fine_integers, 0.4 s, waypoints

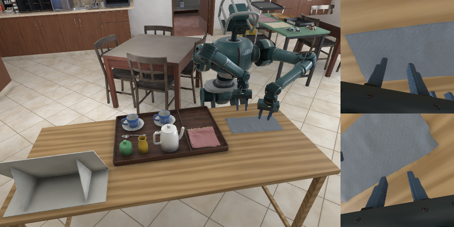R 333 -16 63, 24 0 -97, -38 -92 -9, 40. L 447 77 62, -16 1 -99, -38 -93 5, 40. Base. Camera 1495 -584 863, -83 8 -56, 12 99 -4
33298,-1640,6270,-30145,6081,-3600,4022,44688,7655,6237,30551,-6031,-2421,3980,0,0,0

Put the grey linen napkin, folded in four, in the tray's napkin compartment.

33944,3006,3644,-31101,923,-3528,4322,43762,2912,3058,31265,-816,-3334,4381,-4,-3,0
